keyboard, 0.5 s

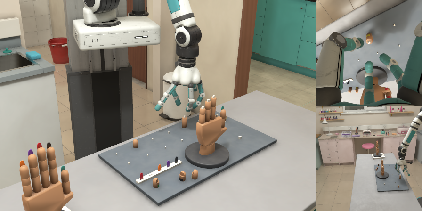R 102 577 1236, 0 100 0, 77 0 -64, 44, tips 0 -30 146, 113 -37 129, 18 24 147, -18 24 146, -113 -37 129. Base. Camera 685, 0 43 90, 100 -1 0

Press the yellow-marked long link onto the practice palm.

> a1 f5 w1 x1 ring 0 -1 0
